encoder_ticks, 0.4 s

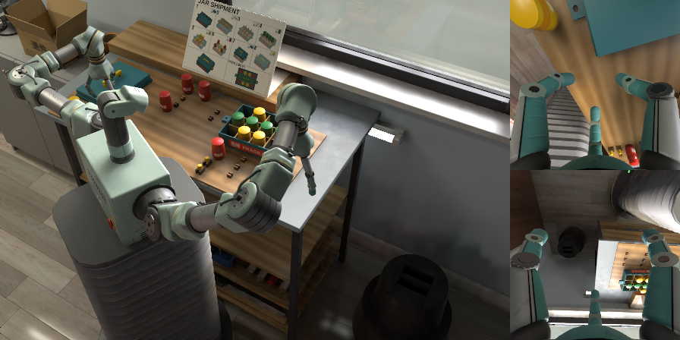R joints -24 132 56 96 -98 134 81, 376 -318 1275, 0 0 -100, 0 100 0, 142, tips 0 -82 147, 71 41 147, -71 41 147. L joints 79 119 -73 109 -122 117 -11, 162 624 1011, 0 -1 -100, 79 61 0, 69, tips 0 43 146, 37 -21 146, -37 -21 146. Torso joints 358. Base. Camera -235 -1147 2340, 36 60 -72, 85 -53 -2
1777,3546,2686,3139,932,3577,2967,142,0,-82,147,71,41,147,-71,41,147,2952,3401,1212,3283,662,3381,1922,69,0,43,146,37,-21,146,-37,-21,146,358,0,0,2048

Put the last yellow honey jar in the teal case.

1777,3548,2686,3137,932,3578,2965,142,0,-82,147,71,41,147,-71,41,147,2950,3490,1158,3119,680,3331,1845,70,0,42,146,37,-21,146,-37,-21,146,358,0,0,2048
